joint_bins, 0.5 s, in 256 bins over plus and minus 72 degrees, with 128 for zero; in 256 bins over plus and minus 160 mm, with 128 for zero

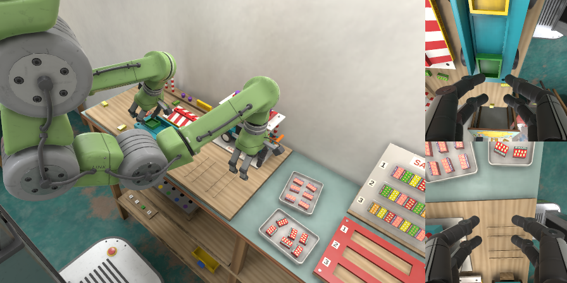R joints 18 -18 69 58 127 139 -72, 463 -322 123, 0 0 -100, -100 -1 0, 50, tips 19 -33 147, 18 33 147, -18 33 147, -18 -33 147. L joints -34 -25 83 40 36 -146 89, 412 83 119, -1 43 -90, -100 -5 -2, 30, tips 18 21 147, 18 -25 148, -18 -20 146, -18 21 147. Torso joints 784. Base. Camera -24 -585 732, 56 46 -69, 66 -75 4

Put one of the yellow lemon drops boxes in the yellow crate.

128 129 128 128 128 128 128 101 128 128 128 128 128 128 128 128 128 128 128 128 169 106 123 163 132 151 78 57 128 128 128 128 131 128 128 128 128 128 128 128 128 128 128 128
